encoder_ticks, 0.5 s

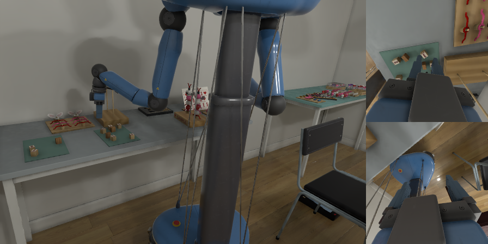R joints 0 -35 142 0 -107 0, 220 -216 93, 0 0 -100, 0 -100 0, 94. L joints 64 3 114 1 -113 32, 249 551 107, 5 7 -100, 99 9 6, 28. Torso joints 692. Base. Camera -983 403 512, 91 -22 -34, -22 -97 6
2050,1655,3663,2050,827,2046,94,2774,2085,3347,2057,767,2411,28,692,0,0,2048

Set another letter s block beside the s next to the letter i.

2049,1655,3663,2049,827,2047,94,2999,2260,3121,2050,779,2122,28,692,0,0,2048
